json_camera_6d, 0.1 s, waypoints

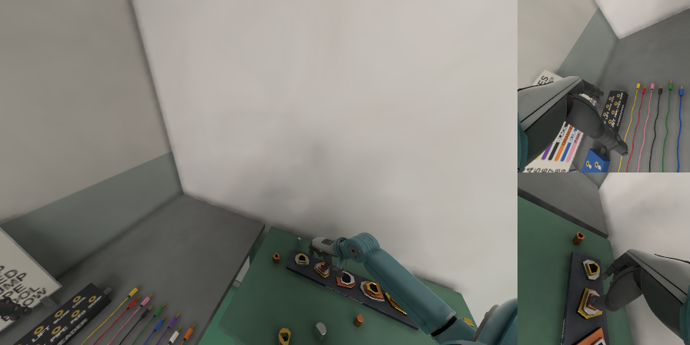R 226 337 657, 1 86 51, -50 -43 75, 24, tips 15 19 124, 15 75 126, 7 43 74. L -471 318 314, 0 87 50, 42 45 -79, 96, tips 15 12 123, 21 -106 124, 4 -106 125. Base. Head -25 30. Camera 689, 0 -87 -50
{"right": {"position": [0.226, 0.337, 0.657], "rotation": [-0.863, 0.260, -0.432, -0.504, -0.434, 0.747], "gripper": 0.024, "thumb": [0.015, 0.019, 0.124], "index": [0.015, 0.075, 0.126], "middle": [0.007, 0.043, 0.074]}, "left": {"position": [-0.471, 0.318, 0.314], "rotation": [0.907, -0.210, 0.365, 0.421, 0.453, -0.786], "gripper": 0.096, "thumb": [0.015, 0.012, 0.123], "index": [0.021, -0.106, 0.124], "middle": [0.004, -0.106, 0.125]}, "base": [0.000, 0.000, 0.000], "head": [-0.435, 0.523]}

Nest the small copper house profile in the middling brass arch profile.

{"right": {"position": [0.162, 0.329, 0.670], "rotation": [-0.997, -0.034, 0.072, 0.080, -0.503, 0.860], "gripper": 0.025, "thumb": [0.015, 0.019, 0.124], "index": [0.015, 0.075, 0.126], "middle": [0.007, 0.043, 0.075]}, "left": {"position": [-0.471, 0.318, 0.314], "rotation": [0.907, -0.210, 0.364, 0.421, 0.453, -0.786], "gripper": 0.096, "thumb": [0.015, 0.012, 0.123], "index": [0.021, -0.106, 0.124], "middle": [0.004, -0.106, 0.125]}, "base": [0.000, 0.000, 0.000], "head": [-0.433, 0.525]}
